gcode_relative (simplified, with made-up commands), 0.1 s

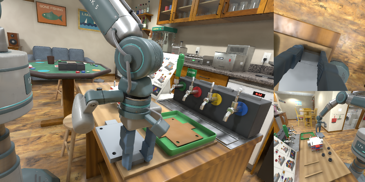R 386 -593 24, 0 0 -100, -100 6 0, 39. Camera 228 -828 295, 53 79 -30, 84 -53 10

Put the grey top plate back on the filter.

G91 G1 X-0.3 Y0.1 Z3.4 A0.0 B0.0 C0.0 S29.2
